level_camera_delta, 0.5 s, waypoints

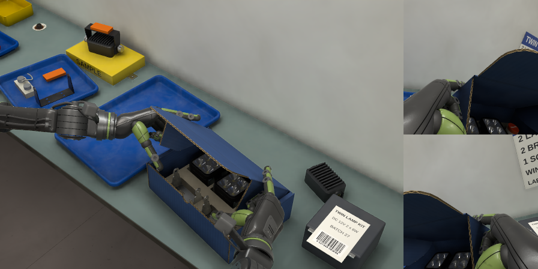R 79 781 667, -40 44 80, 79 -27 55, 79, tips 15 -12 123, 29 121 117, 6 43 74, -10 40 66, -21 39 59. L -49 785 814, 77 46 -45, -61 29 -74, 81, tips 10 12 123, 20 -124 115, 6 -43 74, -10 -40 66, -22 -39 60. Base. Camera 913, 0 68 73, 100 -1 0

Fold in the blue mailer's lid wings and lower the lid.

R498504500499499500499t500500500i503502498m500500500r500500499l501500500 L500506498499500501498t500500500i500501500r500500499l501499500 B500500500
